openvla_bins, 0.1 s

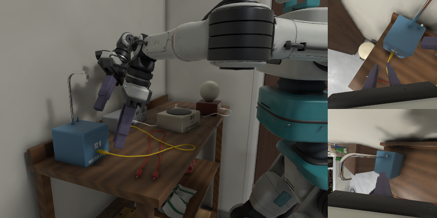R -199 -8 717, -26 87 -42, 29 49 82, 0. L -124 87 637, -32 93 19, -26 -28 92, 30. Base. Camera 314, 0 -97 -24

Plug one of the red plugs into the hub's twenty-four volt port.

128 128 128 128 128 128 1 131 129 126 129 115 123 60 128 128 128
